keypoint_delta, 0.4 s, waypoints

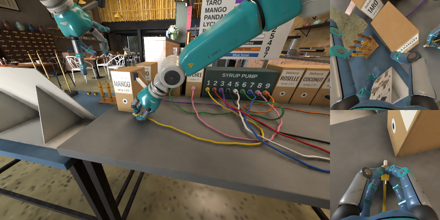R -101 219 399, -57 76 30, 81 46 37, 13, tips 0 -7 123, 8 0 123, 0 19 123, -19 0 123. L -220 11 439, 17 76 62, 97 0 -26, 33, tips 0 23 123, 94 0 110, 0 -23 123, -94 0 110. Base. Head -9 28. Camera 245, 0 46 89, 100 0 0

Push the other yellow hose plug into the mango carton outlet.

R500459500510505505489493495t500508496i489500493m500488495r513500495 L500500500496500501504500498t500500500i503500497m500500500r497500497 B499500500 E501500
